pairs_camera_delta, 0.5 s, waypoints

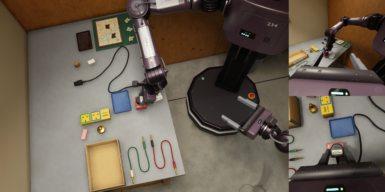R -14 15 1368, -36 40 84, -11 -91 39, 46. L 328 47 1005, -69 -50 52, 68 -69 24, 90. Camera 2147, -8 -39 -92

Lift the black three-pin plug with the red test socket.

R: position x=+10 y=-35 z=-41 rotation rx=-0.9 ry=-4.2 rz=-10.5 grip=-10 | L: position x=-73 y=-17 z=+95 rotation rx=-0.7 ry=+0.4 rz=-1.0 grip=-16
